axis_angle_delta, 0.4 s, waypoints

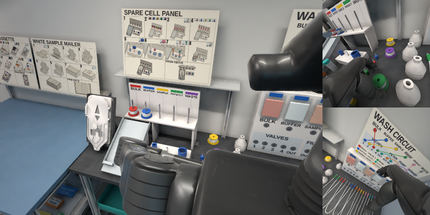R 449 -229 1344, -1 0 -100, 100 0 -1, 96, tips 15 -12 123, 21 106 124, 4 106 125, -13 107 122, -28 104 102. L 405 118 862, 30 -19 -93, -73 -67 -10, 60, tips 15 -8 125, 23 -84 126, 6 -83 125, -10 -40 66, -21 -39 60. Base. Camera -209 125 1567, 80 28 -53, 32 -95 -2

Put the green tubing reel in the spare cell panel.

right position: 0.0 0.0 0.0; rotation: -0.39 -0.90 0.18 0.2
left position: 0.0 0.0 -1.1; rotation: -0.15 0.99 -0.04 0.4; gripper: 4.8; thumb: 0.0 -0.5 0.0; index: 0.0 0.7 0.0; middle: 0.0 0.8 0.0; ring: 0.0 0.0 0.0; little: 0.1 0.0 -0.1
base: 0.0 0.0 0.0
